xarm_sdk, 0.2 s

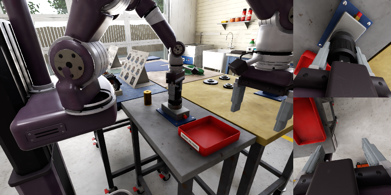R 425 -402 203, 0 0 -100, 0 -100 0, 94. L 466 -20 113, 0 0 -100, 92 40 0, 58. Base. Camera 40 -572 407, 40 82 -40, 89 -45 -5
right.set_servo_cartesian([424.6, -401.9, 203.0, -179.9, 0.1, 0.0])
right.set_gripper_position(850)
left.set_servo_cartesian([465.9, -19.9, 112.9, 179.8, 0.0, 113.5])
left.set_gripper_position(527)
base.move(0.0, 0.0, 0.0)

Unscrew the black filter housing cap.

right.set_servo_cartesian([424.4, -401.9, 203.1, -179.9, 0.1, 0.0])
left.set_servo_cartesian([466.1, -20.3, 113.1, 179.9, 0.0, 107.0])
left.set_gripper_position(635)
